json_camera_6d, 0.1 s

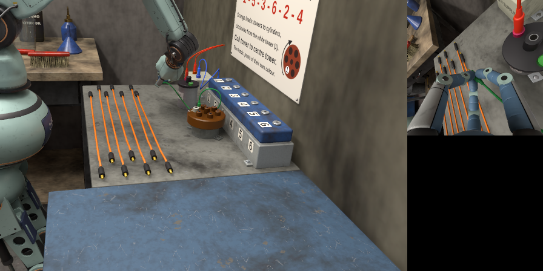R -150 -201 1452, -35 28 89, 48 87 -9, 6, tips 0 -9 144, 11 3 145, -13 3 145. Base. Camera 552, 8 -90 -42
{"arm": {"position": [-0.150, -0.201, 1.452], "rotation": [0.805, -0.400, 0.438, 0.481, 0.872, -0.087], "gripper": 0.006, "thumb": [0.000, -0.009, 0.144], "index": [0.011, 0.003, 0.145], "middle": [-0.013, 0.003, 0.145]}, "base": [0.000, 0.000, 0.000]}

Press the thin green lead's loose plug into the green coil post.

{"arm": {"position": [-0.147, -0.220, 1.441], "rotation": [0.719, -0.513, 0.469, 0.605, 0.794, -0.060], "gripper": 0.000, "thumb": [0.000, -0.007, 0.144], "index": [0.002, 0.002, 0.141], "middle": [-0.003, 0.002, 0.141]}, "base": [0.000, 0.000, 0.000]}
